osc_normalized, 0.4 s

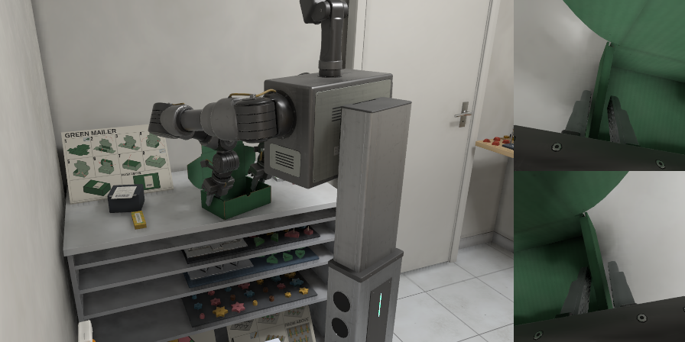R 517 -127 49, 42 -1 -91, -2 -100 0, 24. L 520 95 48, 47 -1 -88, -1 -100 0, 24. Base. Camera -751 968 728, 71 -61 -34, -66 -75 -1

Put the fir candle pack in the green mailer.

[0.068, -0.279, 0.352, 0.019, 0.037, -0.049, -0.39, -0.180, 0.255, 0.353, 0.116, 0.245, -0.266, 0.57, 0.000, 0.000, 0.000]
